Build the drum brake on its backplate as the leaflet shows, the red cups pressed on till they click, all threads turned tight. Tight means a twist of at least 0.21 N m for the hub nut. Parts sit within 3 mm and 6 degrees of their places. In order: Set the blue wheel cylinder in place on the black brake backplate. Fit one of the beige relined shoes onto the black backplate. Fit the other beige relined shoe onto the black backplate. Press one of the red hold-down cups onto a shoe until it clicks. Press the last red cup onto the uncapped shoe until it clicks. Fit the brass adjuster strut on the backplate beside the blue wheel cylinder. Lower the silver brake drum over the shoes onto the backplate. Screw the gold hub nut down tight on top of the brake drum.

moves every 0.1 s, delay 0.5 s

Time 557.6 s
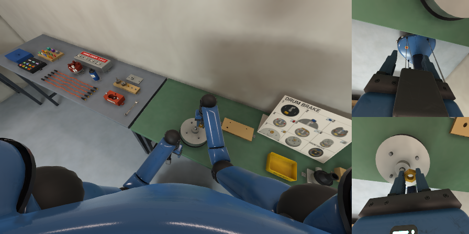C558 R537682350501600500599499489029e550646274 L496700311500600500591500458068e448652249

hold
R500500500
hold
hold
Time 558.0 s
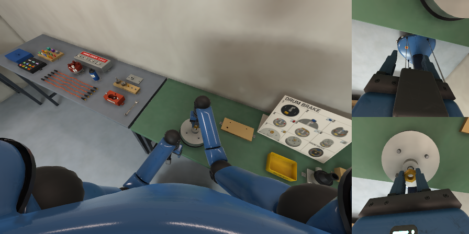C558 R532686350500600500600500491029e548646274 L496700311500600500591500458068e448652249

hold
R500501500
R500504501
R500505501
R500505500
R500505499
R500505499
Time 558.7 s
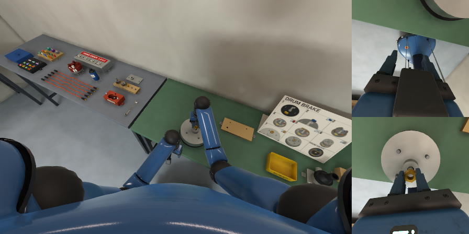C558 R532686350500600500600500491029e548646274 L496700311500600500591500458068e448652249

R500505500
R500505500
R500505500
R500504500
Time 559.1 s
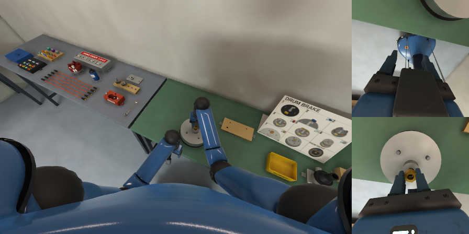C558 R532688350500600500600500491029e548646274 L496700311500600500591500458068e448652249

hold
hold
hold
R500501500500524500500
